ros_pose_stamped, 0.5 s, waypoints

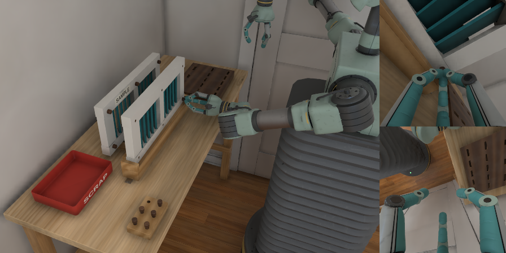R 393 -271 268, 0 0 -100, 64 -77 0, 62, tips 0 -39 147, 33 19 146, -34 20 147. L 624 -69 37, 100 1 0, 0 0 100, 0, tips 0 8 147, 5 -3 147, -7 -3 147. Base. Camera 181 1078 847, 28 -74 -61, -93 -37 2
right_pose: {position: {x: 0.3933, y: -0.2711, z: 0.2682}, orientation: {x: -0.941, y: -0.338, z: 0.000, w: 0.002}}
right_gripper: {position: 0.0619}
right_thumb: {thumb_x: 0.0000, thumb_y: -0.0392, thumb_z: 0.1467}
right_index: {index_x: 0.0332, index_y: 0.0195, index_z: 0.1463}
right_middle: {middle_x: -0.0336, middle_y: 0.0198, middle_z: 0.1467}
left_pose: {position: {x: 0.6239, y: -0.0687, z: 0.0372}, orientation: {x: 0.498, y: 0.502, z: 0.503, w: 0.497}}
left_gripper: {position: 0.0000}
left_thumb: {thumb_x: 0.0000, thumb_y: 0.0078, thumb_z: 0.1471}
left_index: {index_x: 0.0053, index_y: -0.0030, index_z: 0.1470}
left_middle: {middle_x: -0.0071, middle_y: -0.0031, middle_z: 0.1472}
base: {forward: 0.0000, left: 0.0000, turn_left: 0.000}

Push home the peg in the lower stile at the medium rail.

right_pose: {position: {x: 0.3942, y: -0.2713, z: 0.2679}, orientation: {x: -0.941, y: -0.338, z: 0.001, w: 0.002}}
right_gripper: {position: 0.0621}
right_thumb: {thumb_x: 0.0000, thumb_y: -0.0394, thumb_z: 0.1466}
right_index: {index_x: 0.0328, index_y: 0.0203, index_z: 0.1461}
right_middle: {middle_x: -0.0338, middle_y: 0.0197, middle_z: 0.1468}
left_pose: {position: {x: 0.5866, y: -0.0497, z: 0.0428}, orientation: {x: 0.511, y: 0.514, z: 0.491, w: 0.483}}
left_gripper: {position: 0.0001}
left_thumb: {thumb_x: 0.0000, thumb_y: 0.0037, thumb_z: 0.1444}
left_index: {index_x: 0.0003, index_y: -0.0009, index_z: 0.1440}
left_middle: {middle_x: -0.0008, middle_y: -0.0001, middle_z: 0.1436}
base: {forward: 0.0004, left: 0.0000, turn_left: 0.000}
